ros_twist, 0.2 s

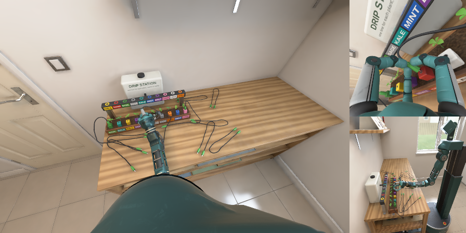R 664 64 116, 96 21 -19, -17 -9 -98, 9, tips 0 -11 135, 13 8 139, -11 6 138. Base. Camera 105 -18 709, 62 -15 -77, -24 -97 0

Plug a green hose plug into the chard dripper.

twist: {linear: {x: -0.024, y: -0.009, z: -0.025}, angular: {x: 0.00, y: 0.00, z: 0.00}}
gripper: {position: 0.001}
thumb: {thumb_x: 0.000, thumb_y: 0.000, thumb_z: 0.000}
index: {index_x: -0.006, index_y: -0.001, index_z: -0.003}
middle: {middle_x: 0.005, middle_y: -0.005, middle_z: -0.001}
cmd_vel: {linear: {x: 0.000, y: 0.000}, angular: {z: 0.00}}
